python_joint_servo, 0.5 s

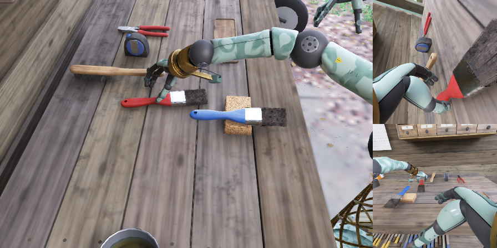R joints 145 45 44 116 -13 -24 6, 363 -20 155, -31 67 -67, 89 45 4, 81, tips 13 -10 103, 18 89 104, 3 90 105. L joints 107 5 -51 46 -98 33 91, 593 391 36, 20 49 -85, -95 30 -5, 49, tips 13 -9 105, 18 -70 105, 4 -70 105. Torso joints 597. Camera 18 775 597, 54 -46 -71, -66 -75 -2
right.servo_j([2.525, 0.794, 0.764, 2.019, -0.220, -0.415, 0.106])
right.gripper.move(0.081)
right.move_thumb(0.013, -0.010, 0.103)
right.move_index(0.018, 0.089, 0.104)
right.move_middle(0.003, 0.090, 0.105)
left.servo_j([1.866, 0.091, -0.889, 0.798, -1.703, 0.576, 1.597])
left.gripper.move(0.049)
left.move_thumb(0.013, -0.009, 0.105)
left.move_index(0.018, -0.070, 0.105)
left.move_middle(0.004, -0.070, 0.105)
torso.move(0.597)

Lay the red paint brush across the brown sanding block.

left.servo_j([1.861, 0.101, -0.879, 0.795, -1.695, 0.576, 1.574])
left.move_index(0.018, -0.070, 0.106)
